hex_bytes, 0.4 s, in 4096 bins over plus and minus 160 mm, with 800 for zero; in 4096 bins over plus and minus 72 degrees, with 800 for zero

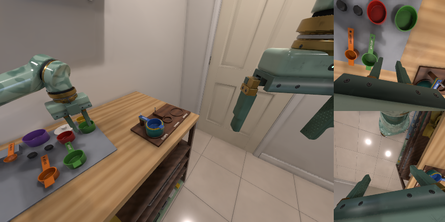R 188 133 149, 0 100 0, -99 0 15, 110. L -334 292 333, 1 100 1, 66 -1 75, 36. Base. Camera 411, 0 55 83, 100 0 0

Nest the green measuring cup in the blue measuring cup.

80080080080080080000090653E9938007F681DAC6800800800
